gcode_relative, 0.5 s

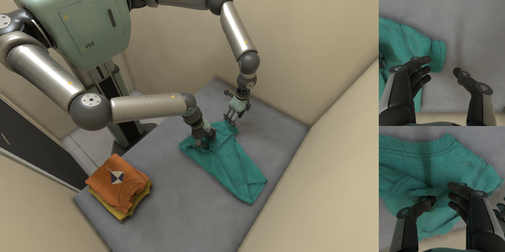R 581 93 32, 24 23 -94, -6 97 22, 26, tips 0 -22 145, 23 20 147, 0 21 146, -23 20 147. L 627 266 67, 3 -5 -100, 24 97 -4, 46, tips 0 33 145, 23 -30 146, 0 -31 147, -23 -30 147. Base. Camera 805 -291 785, -37 43 -82, 77 64 -2

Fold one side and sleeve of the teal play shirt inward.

T1 G91 G1 X4.3 Y30.4 Z-0.4 A1.3 B-0.8 C0.5 S25.8
T2 G91 G1 X0.0 Y0.0 Z0.0 A0.0 B0.0 C0.0 S46.1
